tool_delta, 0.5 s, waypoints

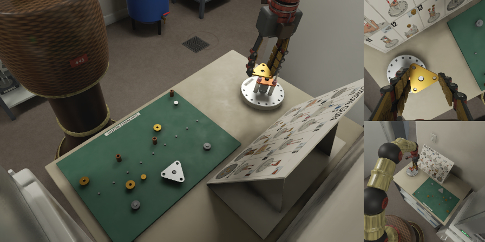R 244 497 603, -1 100 0, -97 -1 -25, 58. Base. Camera 666, 2 78 63, 100 -2 0

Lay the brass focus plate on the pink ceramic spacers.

R462443496501499499491 B501500500
